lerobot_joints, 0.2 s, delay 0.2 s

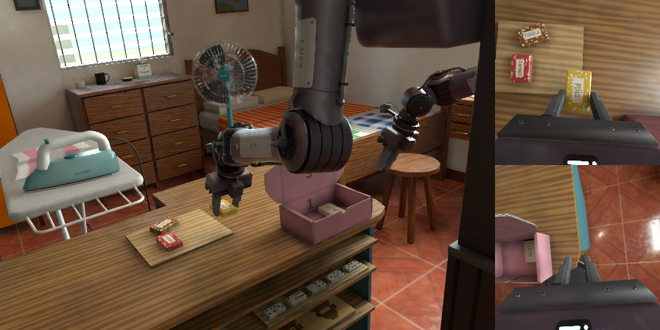R joints -30 29 -2 108 -35 -43 55, 340 -245 111, 34 17 -93, 0 -98 -18, 24. L joints -9 12 -7 89 -12 -56 22, 467 229 87, 37 -1 -93, -1 -100 0, 48. Torso joints 927. Base. Camera -380 659 553, 80 -48 -35, -54 -84 -9
{"right_j1.pos": -30.4, "right_j2.pos": 28.8, "right_j3.pos": -1.8, "right_j4.pos": 107.9, "right_j5.pos": -35.5, "right_j6.pos": -43.0, "right_j7.pos": 54.9, "right_grip.pos": 22, "left_j1.pos": -8.8, "left_j2.pos": 12.0, "left_j3.pos": -7.4, "left_j4.pos": 88.9, "left_j5.pos": -12.0, "left_j6.pos": -55.9, "left_j7.pos": 21.8, "left_grip.pos": 43, "t1.pos": 927.3, "forward.pos": 0.0, "left.pos": 0.0, "turn_left.pos": 0.0}

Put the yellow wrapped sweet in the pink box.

{"right_j1.pos": -30.3, "right_j2.pos": 28.8, "right_j3.pos": -1.9, "right_j4.pos": 107.8, "right_j5.pos": -35.5, "right_j6.pos": -43.1, "right_j7.pos": 54.9, "right_grip.pos": 22, "left_j1.pos": -24.4, "left_j2.pos": 17.2, "left_j3.pos": -14.3, "left_j4.pos": 104.0, "left_j5.pos": -2.6, "left_j6.pos": -55.2, "left_j7.pos": 23.5, "left_grip.pos": 42, "t1.pos": 927.6, "forward.pos": 0.0, "left.pos": 0.0, "turn_left.pos": 0.0}
